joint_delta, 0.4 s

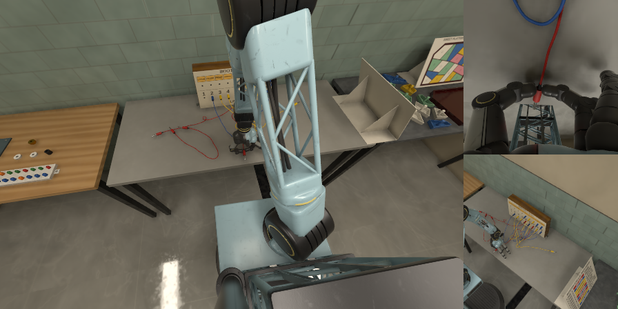R joints -27 28 -21 135 17 25 78, 488 53 17, -7 -6 -100, 9 -100 5, 7, tips 0 -19 157, 30 114 165, 0 11 159, -30 114 166. Torso joints 494. Base. Camera 8 194 781, 52 -8 -85, -14 -99 0

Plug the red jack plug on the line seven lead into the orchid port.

R477470475496477535519493t500512494i500487508m500482490r500489507 B500500500
